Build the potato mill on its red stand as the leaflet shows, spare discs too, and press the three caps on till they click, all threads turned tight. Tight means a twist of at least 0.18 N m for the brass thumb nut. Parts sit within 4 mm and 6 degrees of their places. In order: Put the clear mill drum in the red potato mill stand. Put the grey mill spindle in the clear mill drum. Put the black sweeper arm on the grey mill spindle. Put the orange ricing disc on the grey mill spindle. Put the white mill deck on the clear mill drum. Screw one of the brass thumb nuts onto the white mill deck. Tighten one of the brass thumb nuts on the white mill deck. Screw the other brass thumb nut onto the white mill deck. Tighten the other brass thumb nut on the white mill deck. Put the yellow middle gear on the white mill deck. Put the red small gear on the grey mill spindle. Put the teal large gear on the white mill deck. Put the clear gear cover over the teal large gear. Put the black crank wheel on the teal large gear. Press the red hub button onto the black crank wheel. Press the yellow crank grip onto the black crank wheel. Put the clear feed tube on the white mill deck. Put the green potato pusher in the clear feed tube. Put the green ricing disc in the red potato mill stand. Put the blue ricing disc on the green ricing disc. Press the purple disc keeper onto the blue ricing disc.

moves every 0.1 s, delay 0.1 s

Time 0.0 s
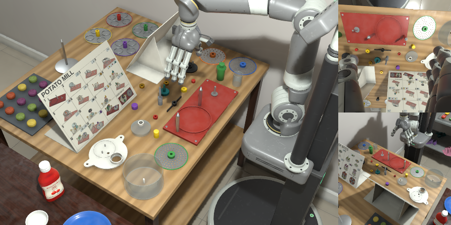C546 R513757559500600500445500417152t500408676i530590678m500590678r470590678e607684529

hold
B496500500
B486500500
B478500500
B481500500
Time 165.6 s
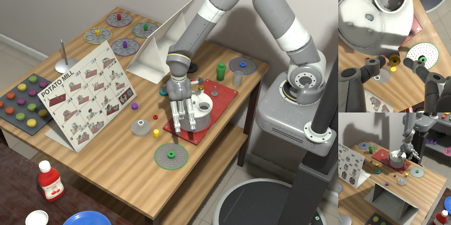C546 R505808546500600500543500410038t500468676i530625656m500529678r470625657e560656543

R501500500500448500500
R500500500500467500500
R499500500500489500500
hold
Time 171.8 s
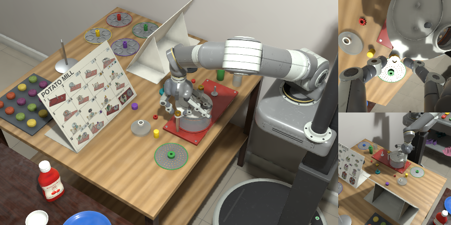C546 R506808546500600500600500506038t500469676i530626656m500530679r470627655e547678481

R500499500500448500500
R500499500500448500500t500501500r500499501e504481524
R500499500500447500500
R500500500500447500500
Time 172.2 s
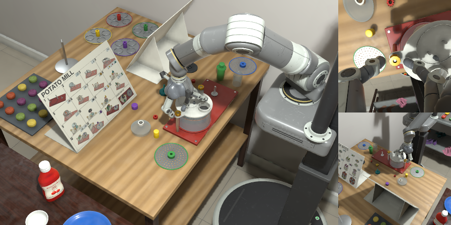C546 R506808546500600500563500578038t500468676i530625656m500530678r470625657e550669492

R500500501500448500500
R501499501499448500500e504487525
R501499500499448500500m500499500
R500500500500448500500
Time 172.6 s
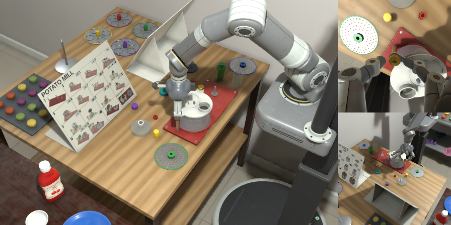C546 R506808546500600500485500599038t500469676i530625656m500530678r470625657e552663504

R500500500500448500500
R500499500500447500500
R500499500500447500500
R500500500500448500500
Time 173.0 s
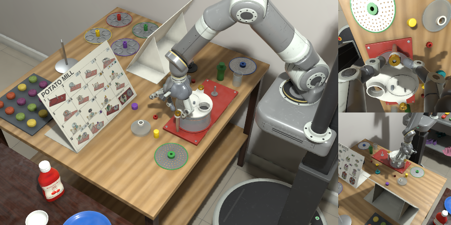C546 R505808546500600500417500555037t500469676i530625656m500529678r470625657e554659515

R500500500500448500500e503495520
R501500501500448500500
R501501500500448500500
R500502500499448500500
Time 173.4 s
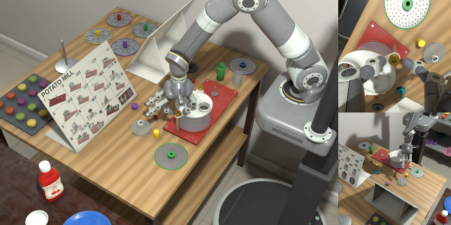C546 R506808546500600500403500476037t500469676i530625656m500529678r470625657e556657524

R499502500500448500500e501500518
R499503500500451500500
R500502499500470500500
R500501500500491500500
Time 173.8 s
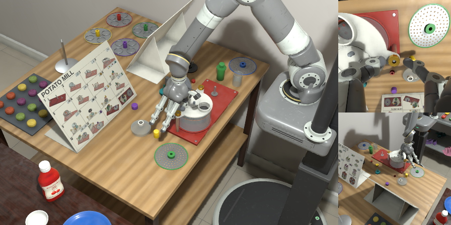C546 R505809546500600500446500416037t500469676i530625656m500529678r470625657e556656531

hold
hold
Rt500504500m500494499
Rm500494500
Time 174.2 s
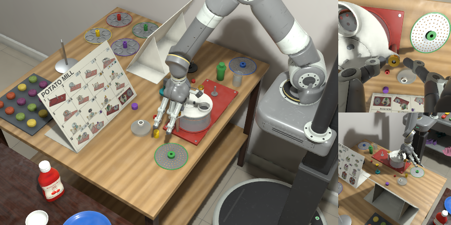C546 R505809546500600500449500414036t500469676i530625656m500529678r470625657e556657531

Rt500505500
Rt500505500m500495500
Rm500495500
Rt500505500m500495500
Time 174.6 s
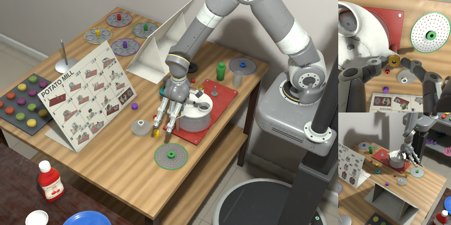C546 R505809546500600500449500414025t500473676i530625656m500522678r470625657e556657531

Rm500499500
Rt500504499i500499501m500492497
Rt500514495i500495505m500476490r500496503
Rt500524490i500493506m500463481r500493506
Rt500527487i500493506m500459477r500492506
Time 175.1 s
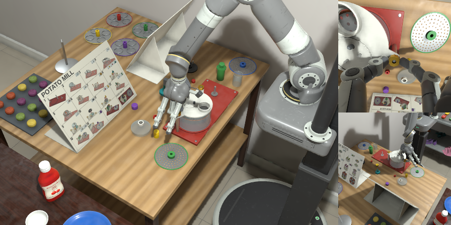C546 R505809546500600500449500414019t500476676i530623659m500519678r470622659e556657531

Rt500528487i500492506r500492506
R500500500499507500500t500527488i500492506r500492506
R500500500499517500500i500492506r500492505
R500500500500524500500i500492505r500492505
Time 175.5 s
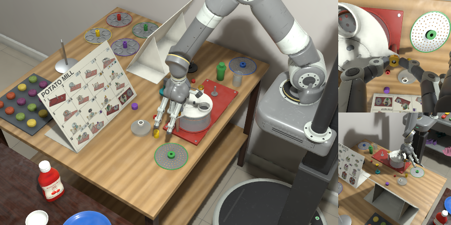C546 R505809546500600500442500419018t500477675i530613666m500518678r470613666e556657531

R500500500500527500500i500492505r500492505
R500500500500527500500i500493504r500492505
R500500500500527500500i500492504r500492505
R500500499500527500500r500493504e498502486
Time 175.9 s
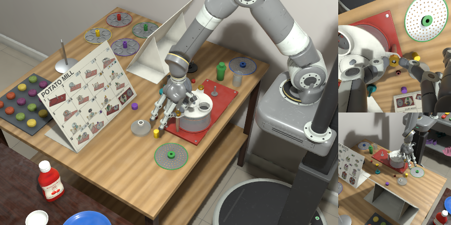C546 R505809546500600500414500449018t500477675i530604672m500518678r470603672e555657526

R500500499500527500500i500494503
R500500499500527500500i500494502
R500500500500527500500
R500500500500527500500
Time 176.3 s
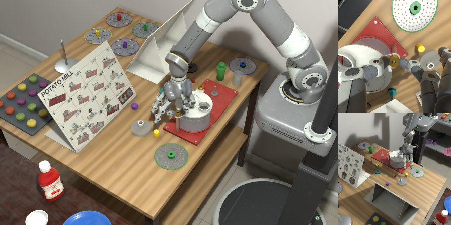C546 R505809546500600500401500488018t500477675i530596676m500518678r470598675e554658521

R500500500500527500500
R500500500500521500500
R499500500500510500500
hold
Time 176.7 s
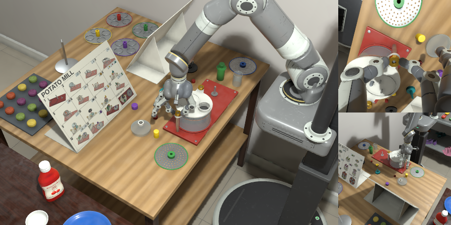C546 R505809547500600500402500520019t500477675i530594676m500519678r470598676e554658518

hold
Rt500514495m500478491
Rt500500499m500499500
Rt500499500m500501500
R500501500t500498500m500502500
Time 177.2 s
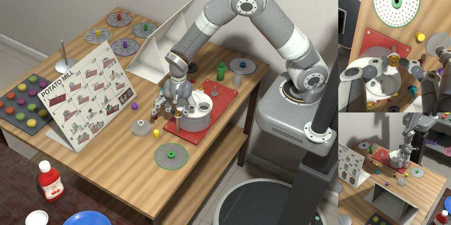C546 R505809546500600500402500521023t500474675i530594676m500520678r470598676e554658518

Rt500498500m500503500
Rt500493500i500509496m500509500r500508496
Rt500492500i500519490m500509499r500516491
Rt500491501m500506500r500516490
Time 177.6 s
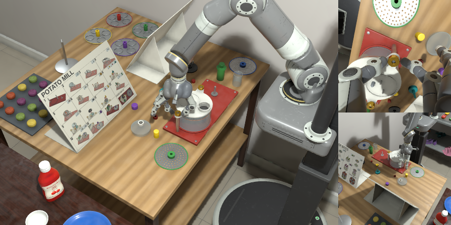C546 R505809547500600500402500521034t500470675i530603672m500527678r470605672e553659518

Rt500492501i500519488r500512492
Ri500513491
Rt500495501i500509492r500506495
Ri500504496r500505496
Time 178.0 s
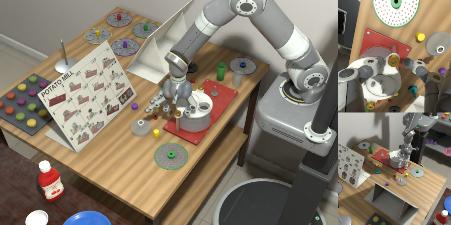C546 R505809547500600500402500522042t500464676i530622660m500530678r470615665e553659518

Ri500503497r500505496
Rt500498501r500505496
R501495500r500505496
R501486500t500499501i500505496r500505495
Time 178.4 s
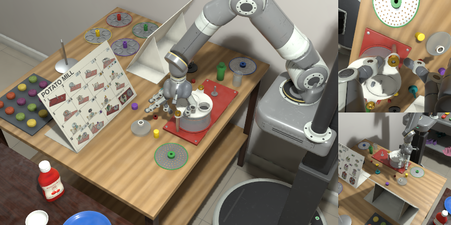C546 R505808546500600500402500522044t500463676i530621660m500530678r470620661e554658518

R500485500t500504500r500505496
R500492501t500506500r500505496
Rt500505499i500501499
Rr500503497
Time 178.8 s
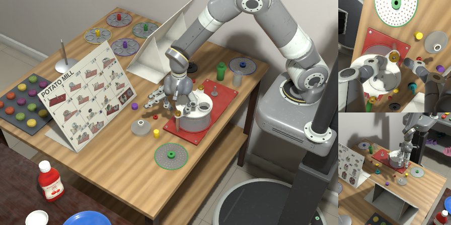C546 R505804547500600500402500522040t500467676i530625657m500530678r470624658e557656518

Rr500501499
Rt500498501m500503501
Rt500484505m500517504
Rt500461506m500538505
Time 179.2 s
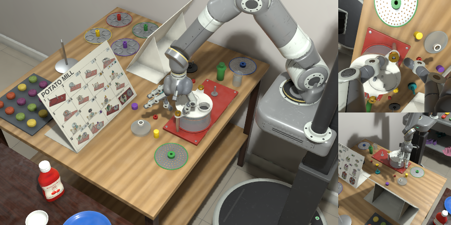C546 R505804547500600500402500522047t500464677i530625657m500534680r470625657e557656518

Rt500446500m500547501
Rt500454495m500544495
Rt500470493
Rt500487495
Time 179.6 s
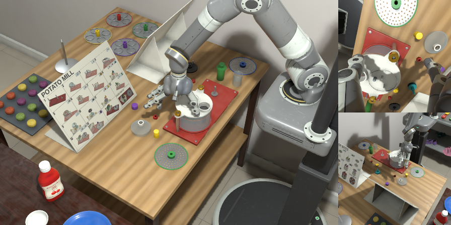C546 R505804547500600500402500522151t500412678i530625657m500587679r470625657e557656518

Rt500495498
hold
R501498502500502500500t500507500m500492500
R501494507500505500500t500512500m500488500
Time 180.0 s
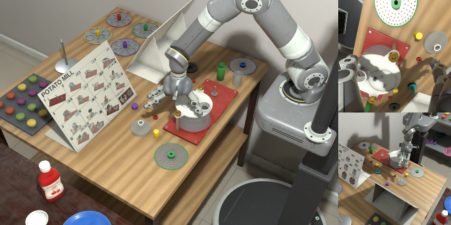C546 R505804547500600500403500523152t500410676i530625657m500588678r470625657e557656518

R502493512500508500500t500511500m500488500
R502496516500510500500t500509499m500489499
R502500517500511500500t500507500m500489500
R502501517500512501500t500507500m500489500
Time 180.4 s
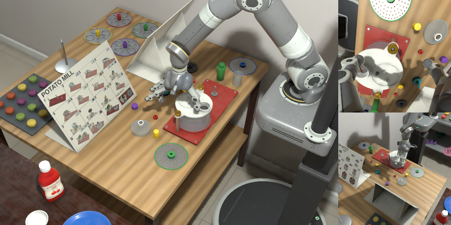C546 R506802553500600500407500537126t500423676i530625657m500572678r470625657e557656519

R503500518501512501500t500506499m500488500
R504499518501512500500t500507499m500488500e496503500
R503500517500512500500t500507499m500488500e496503500
R502500517500512500500t500508500m500488500
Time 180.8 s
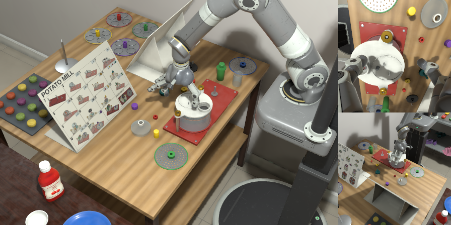C546 R508802561499600500416499554104t500431676i530625657m500558678r470625657e556657520

R502500518500512500500t500509500m500488499
R502500517500512501500t500510500m500488493
R502500517501512501500t500510500m500488488
R503499518501512500500t500510500m500487484
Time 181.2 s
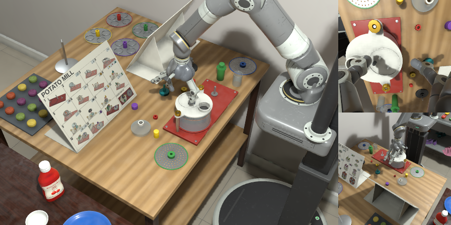C546 R509802569498600501428498569077t500440676i530625657m500541671r470625657e554658522

R503499517500512500500t500510500m500489489
R502500517500512500500t500509498m500497494
R502500518501512500500t500512490m500498498
R502500517501512501500t500512486m500498499
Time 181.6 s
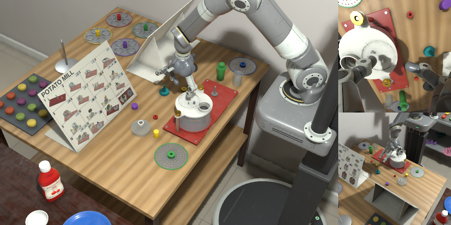C546 R510802577499600502442498581056t500453673i530625657m500532660r470625657e552660524

R503500517501512501500t500512485
R503500518500512500500t500510490m500499500
R502500518500512500500t500505501i500498502m500493498r500497502
R502500517501512500500t500495504i500500499m500499500r500499500
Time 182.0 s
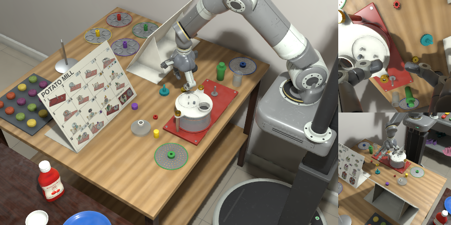C546 R511802585499600502459497591040t500466659i530624657m500529660r470624657e550662526

R502499517501511500500t500499499r500501499
R503499517500512500500t500501496i500501499
R503500517500512500500t500504496i500503497
R502500518501512500500
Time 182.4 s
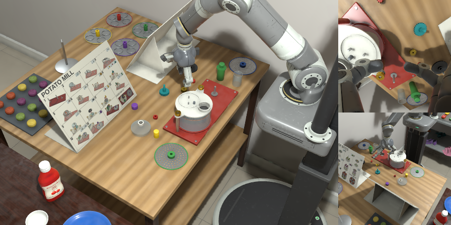C546 R512802592500600503476497597040t500466658i530621660m500529660r470625656e548664528

R502500518501512500500t500504499i500503497m500497499r500499501
R503500517501512501500t500502500i500505496m500501500e492508502
R502500517501512501500e492508502
R502501516500512500500i500504496
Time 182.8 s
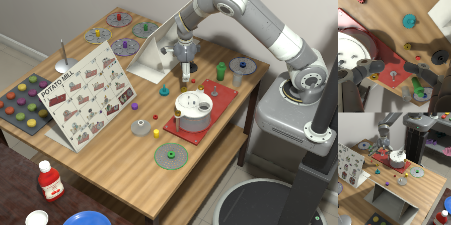C546 R513802600500600504495496600037t500468658i530624658m500529660r470624657e544667530

R503503517500512500500i500501499
R502504518501512500500
R502506516501511500500
R502508514501511500500
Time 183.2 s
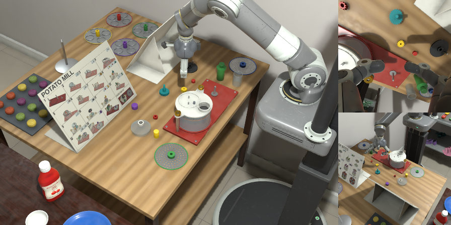C546 R514804608501600505514495599038t500468658i530625657m500530660r470624657e541672533

R502511513501509500500
R502513512
R501514509
R501516506
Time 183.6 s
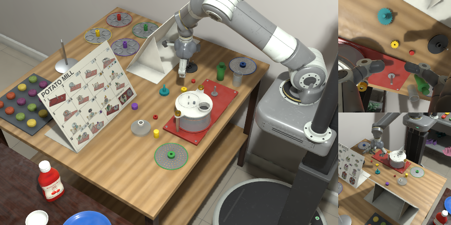C546 R515810613501600505522495597038t500468658i530625657m500530660r470624657e537677537

R501517504
R501517503
R500516501
R500516500
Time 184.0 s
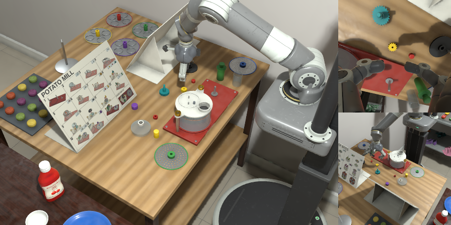C546 R515817614501600505521495598038t500468658i530625657m500530660r470624657e535681540

R500517500
R500518500
R500517500
R500517500
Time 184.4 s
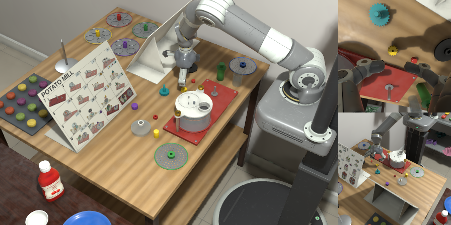C546 R515825614501600505522495598038t500468658i530625657m500530660r470624657e533686543

R500517500
R501517500
R500513500
hold
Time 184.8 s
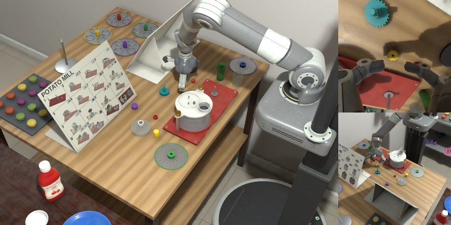C546 R515832614501600505521495598038t500468658i530625657m500530660r470624657e531691545

hold
hold
hold
R500508500e497507500
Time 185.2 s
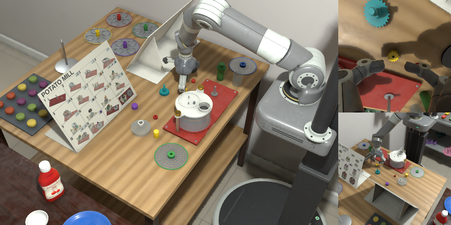C546 R515832614501600505522494597038t500468658i530625657m500530660r470624657e531690545

R500514500e495512502
R500510500
hold
hold
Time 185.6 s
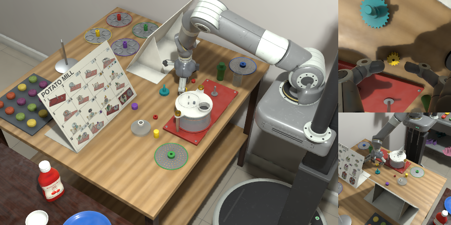C546 R515836614501600505522494598038t500468658i530625657m500530660r470624657e530694546

hold
R499507500
R499512501
R499513501
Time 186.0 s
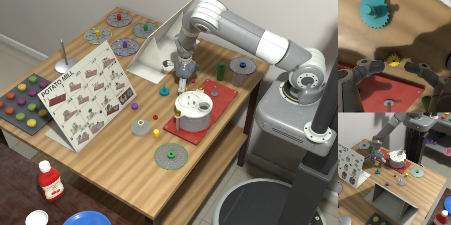C546 R515839614501600505522494597038t500468658i530625657m500530660r470624657e529696547

R500511500
R501507500
R500502500
hold
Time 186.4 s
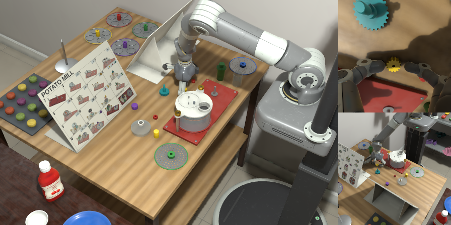C546 R515842614501600505521495598038t500468658i530625657m500530660r470624657e529698548

hold
Rt500505500m500495500
hold
hold
Rt500503500m500495500
